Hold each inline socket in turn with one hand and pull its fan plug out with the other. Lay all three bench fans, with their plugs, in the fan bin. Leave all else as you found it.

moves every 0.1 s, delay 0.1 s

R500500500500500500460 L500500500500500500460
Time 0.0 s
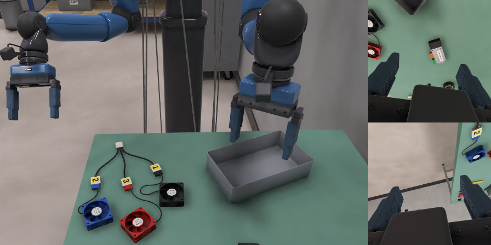C536 R410620417505576435600493500094e455590517 L539603372496598482585494447094e550575455

R504499500500496503460 L497500502500504501460
R510499500501489508460 L493501506499511502460
R518499500502480515500 L485503512498522504500
R526498500503471522460 L477504517496534506460
R532497499503464526471 L473505520494540507460
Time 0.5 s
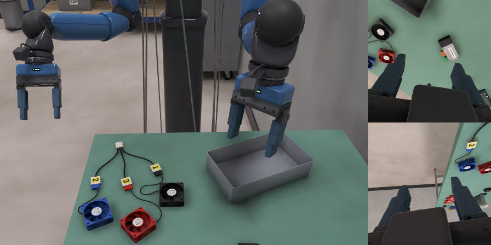C536 R416620417506578438597510523060e455589518 L534604375488598482569496428068e550577458

R534497499503460528500 L471505522492542507461
R534497499503460527500 L470505523490543508500
R533497499502461524500 L470505523488543508500
R533497499502459523500 L470505522485542509500
R534497499503457524500 L470505522483541509500
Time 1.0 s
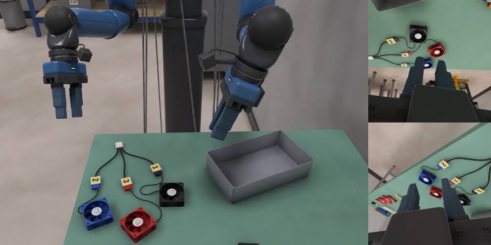C536 R436618416508585449531547583038e451589521 L516607389458589485489479403022e551584471

R534497499502457523500 L470504523480540510500
R533498499502458521500 L470504523479538510500
R534497499502458520500 L471504522477536510500
R535497499502456519500 L473503521476534510500
R534497499502455518500 L478503518479528509500
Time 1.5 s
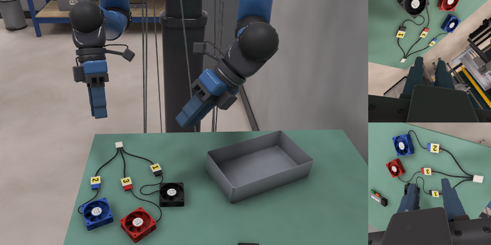C536 R455617416509591459442538572038e447590515 L500609401434574490440439449022e551588482

R532497499502456517500 L485502513485519506500
R533497499502455516500 L491501507492510504500
R534497498501454515500 L497500502497504502500
R534497499501454514500
R533497499501456512500
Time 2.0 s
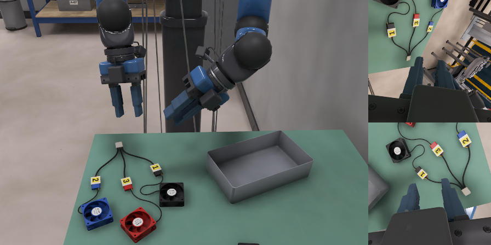C536 R474615415511595471401511499038e448591503 L495610404427568492436429471022e552588485

R527498499501464509500
R519498500501473507500
R510499500501484504500
R504499500500494501500
hold
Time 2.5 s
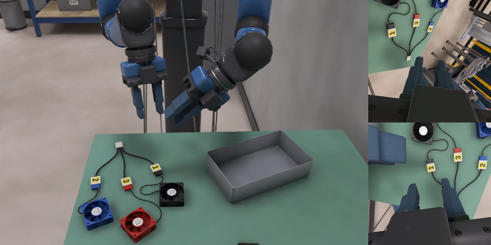C536 R483614415511597477410500457038e451590497 L496610404427568492436429470022e552588485

hold
hold
R500502500 L500502501
R500507500e500507500 L500507500e500507500
R500514500e500515499 L500514500e500515500
R500519500e500520500 L500519500e500520500
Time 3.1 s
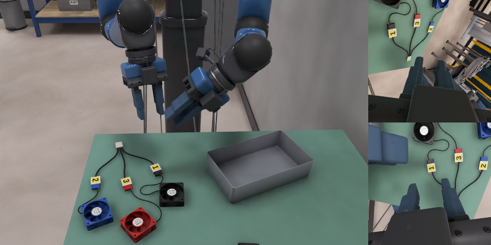C536 R483617415511597477410500457038e451593497 L496612404427568492436429470022e552592485

R500524500e500521501 L500524500e500521501
R500526500e499521502 L500526500e500521501
R500522500e500520501 L500522500e500520501
R500519500e500520500 L500519500e500520500
R500519501e500520500 L500519500e500520500
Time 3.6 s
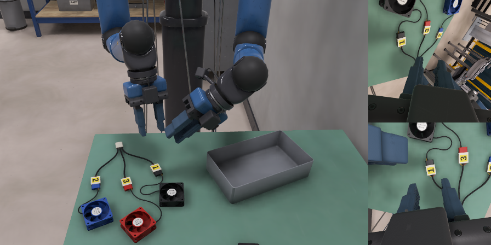C536 R483630415511597476410500457038e451605498 L495625404427568492436429470022e552603486

R500519501e500520500 L500519500e500520500
R500519500e500520500 L500520500e500520500
R500520500e500520499 L500520500e500520500
R500519500e500520499 L500519500e500520500
R500519500e500520499 L500519500e500520500
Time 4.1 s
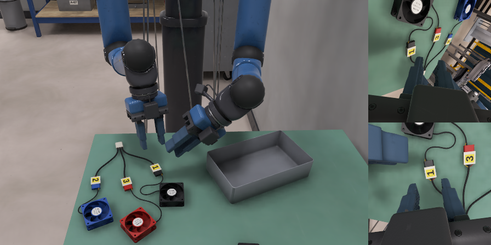C536 R483641415511597477410500457038e451616498 L495636404427568492436429470022e552614486

R500517500e500520499 L500517500e500520500
R500512500e501519497 L500512501e500519499
R500505500
hold
L500500500
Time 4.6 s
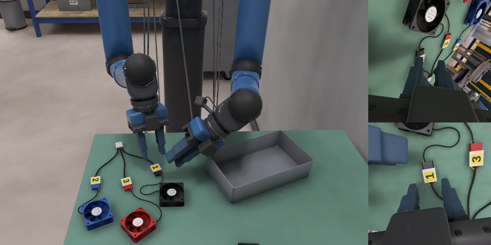C536 R483647415511596476410500457038e451623497 L495642404427568492436429470022e552621485

hold
hold
R501506498
R502512495
R502516493500500501500
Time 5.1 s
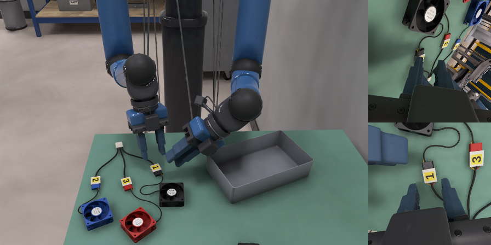C536 R483649414511597477410500457038e451623497 L496642404427568492436429470022e552621485

R502518494500500501462
R501515497
R500510499
hold
hold
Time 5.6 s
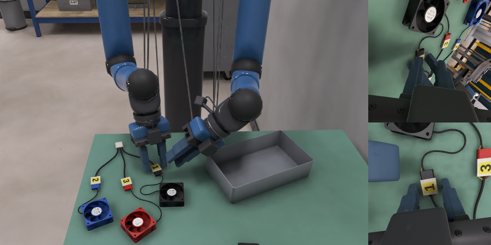C536 R484657412511597477410500457027e451623497 L496643404427568492436429470022e552621485

hold
hold
hold
R500497500501500498500 L499500500
R500493500502500496500 L499501500
R500491500504500491500 L498501500
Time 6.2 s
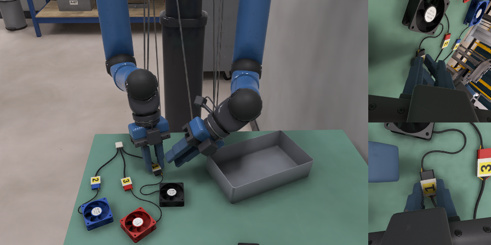C536 R484655412513597478410503457023e451623497 L495643404427568492436429470022e552621485

R500490500506500486500 L498502500
R500491500508500482500 L498502499
R500493500509500479500 L497502499
R500494500510500477500 L497502499
R500495500510500477500 L498502500500501499500
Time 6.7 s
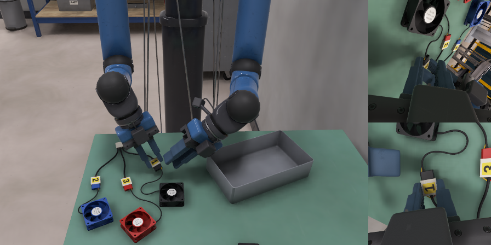C536 R484651412547588493417540461023e449622492 L494644404427568492436429470022e551621485

R500496500509500478500 L498501500
R500497500508500481500 L498501500
R500498500507499485500 L498501500
R501499500504499490500 L499501500
R501499501502500495500
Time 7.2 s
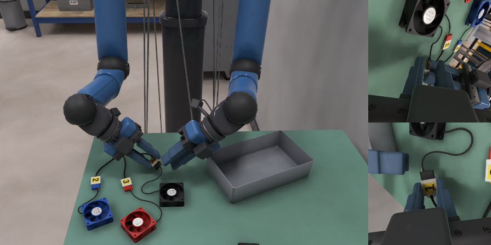C536 R484649412572569504436570468023e446622488 L493645404428569493435430471022e551621484

L500500500
hold
hold
L496503501
L492506502
L488510502
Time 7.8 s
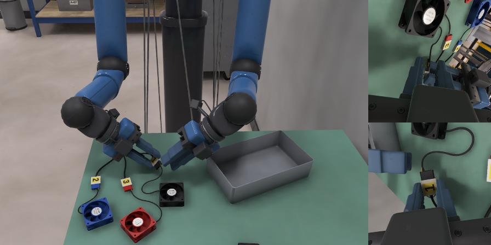C536 R484649412573568505436571469023e446622488 L492645404428569493435429471022e551621485

R499500500 L486512501500500500478
L488510500
R500500500 L492507500
hold
hold
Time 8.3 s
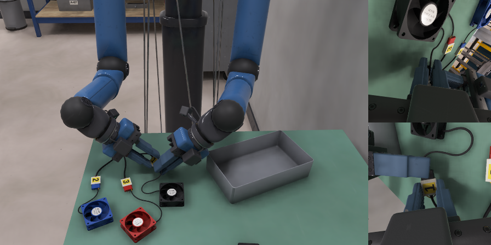C536 R484650412573568505436570469023e446622488 L486651404428569493435430471005e549621485

hold
hold
hold
R500499502500499500500 L500501498499499500500
R499499503501499500500 L502500495
R499499505502498500500 L504500492498498499500
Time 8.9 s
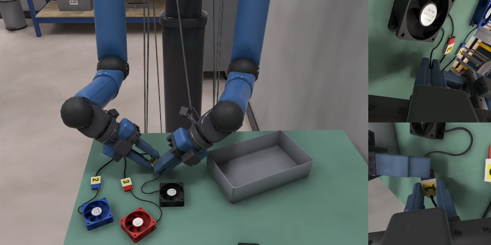C536 R484649412573568504436570469023e446622488 L486651404427568493436429471004e549621484

R498499507 L505500490
R497499509502497501500 L506500488497497499500
R497499510 L506500488
R498499507502498500500 L504500491
hold
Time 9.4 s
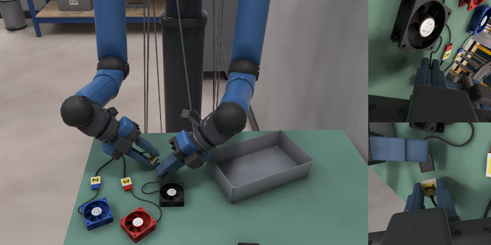C536 R483649414572569508436570468023e446622489 L488651400428569490436429471004e550621483

hold
hold
R500500500498500503500 L501500501500501498500
R500500499496500508500 L502500501499503495500
R501501499493501514500 L503501500498505493500
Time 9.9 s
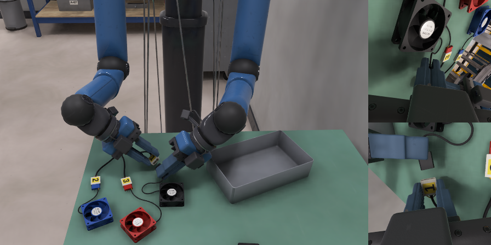C536 R483649414568573506432566467023e447622489 L488651400431571490433431473004e549620482

R502503499491501519500 L504502500498506490500
R502504498490500522500 L505502500498507489500
R501505497489500523500 L506502500498508489500
R501506497488501523500 L505502500498508489500
R501506498488501523500 L504502500497507489500
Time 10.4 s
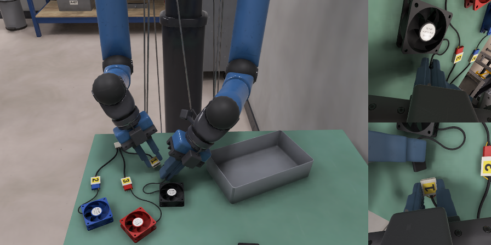C536 R484652413533594488413526458023e450623494 L491652400445583496418445486004e546619477

R501507498490500519500 L505503500498506490500
R501509499493500514510 L504504500498506491515
R500509499496500508500 L503504500499504494500
R500506499498500504500 L502505500499502497500
R500503500
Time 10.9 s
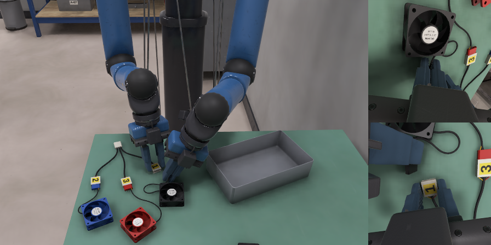C536 R484656412511597476410500457033e451623497 L493654400457590497410457495019e545618475

hold
hold
hold
hold
hold
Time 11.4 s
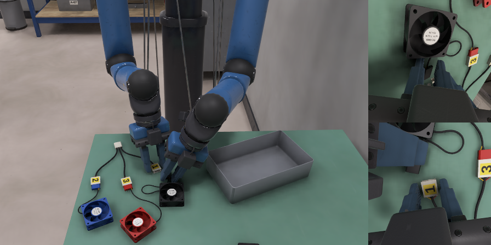C536 R484657412511597476410499457033e451623498 L493655400457590497410457495019e545618476

hold
hold
hold
hold
hold
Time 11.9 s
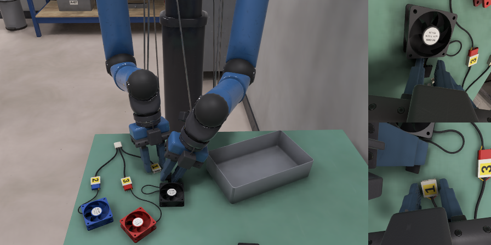C536 R484657412511597476410499457033e451623498 L493655400457590497410457495019e545618476

R499494499 L498493499501500501500
R496487498500501500505 L496486498501499502503
R487483493500502500500 L489482493502498507500
R477484488500503500500 L480481488504497512500
R468488483500503500500 L472483483506496517500
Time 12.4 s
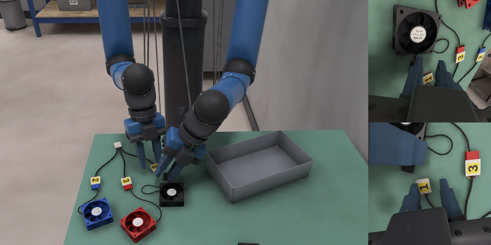C536 R480651410510597476409499459033e451623496 L489648398450586499414450492022e544617473

R465493482500504500500 L468487480507496520500
R470495485500504500500 L473491483506496517500
R479497490 L482493489504497511500
R490498495500501500500 L491496495501499506500
hold
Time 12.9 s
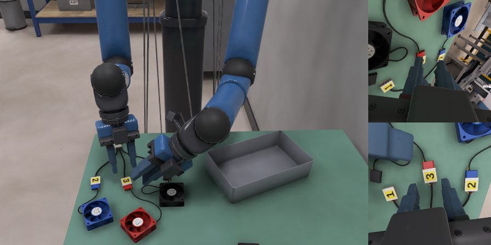C536 R465648402510597476407500464038e450622490 L476643390428570503431430481022e542613464

hold
L501499500500499500500
L500500500
L500500500500500500500
R500501500
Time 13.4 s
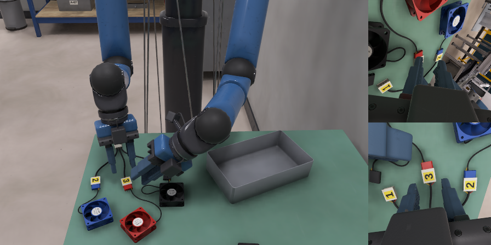C536 R465648402509597476407500464038e450622490 L476643390427569502432429481022e542613464

R501504498
R502509496
R503516494
R503520494500500500462
R501515496
